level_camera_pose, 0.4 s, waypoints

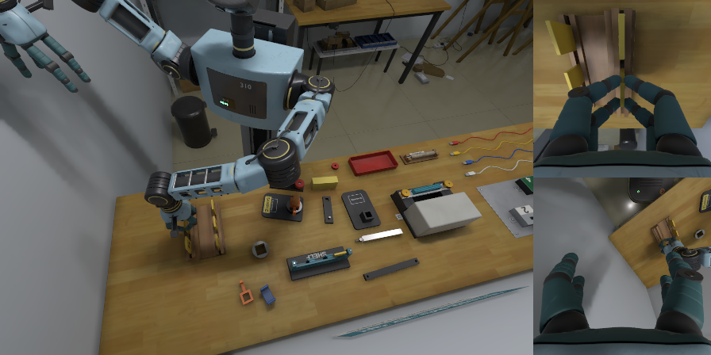R -463 338 483, 0 100 0, 93 0 -37, 112, tips 19 -66 131, 19 66 131, -19 66 131, -19 -66 131. L -258 759 309, 0 100 0, -98 0 -20, 1, tips 18 9 131, 19 -8 131, -19 -8 131, -19 9 131. Base. Camera 860, 1 84 54, 100 -1 0
R384584371500600500593500463112t500500500i500500500m500500500r500500500 L436690327500600500402500480001t500500500i500500500m500500500r500500500 B500500500

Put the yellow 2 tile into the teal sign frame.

L442674326500600500405500470000t500489494i500518491m500519489r500481489
